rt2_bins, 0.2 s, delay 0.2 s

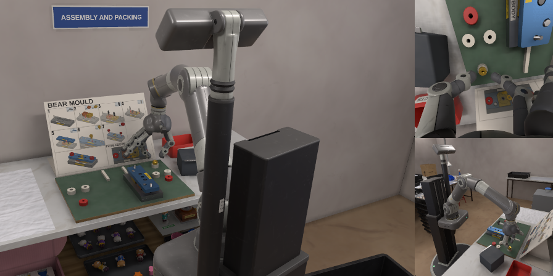R 664 -205 76, 2 5 -100, 40 91 5, 31, tips 0 -29 175, 30 124 157, 0 26 178, -30 124 157. Base. Camera -639 730 812, 67 -63 -38, -66 -75 6

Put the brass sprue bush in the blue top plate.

0 128 128 128 128 128 128 202 128 128 128 128 128 128 128 128 128 128 128 128 128 128 128
